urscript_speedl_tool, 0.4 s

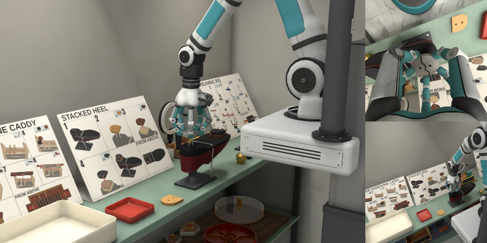R 27 406 1532, -1 100 1, -95 -1 31, 56, tips 0 -36 146, 33 -11 146, 21 29 146, -21 30 146, -34 -11 146. Camera 601, 0 24 97, 100 0 0

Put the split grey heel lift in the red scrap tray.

speedl(in_tool([0.131, 0.048, -0.041, -0.48, -0.10, 0.00]), a=5)
rq_move(189)
set_thumb([0.000, 0.000, 0.000])
set_index([0.000, 0.000, 0.000])
set_middle([0.000, 0.000, 0.000])
set_ring([0.000, 0.000, 0.000])
set_little([0.000, 0.000, 0.000])
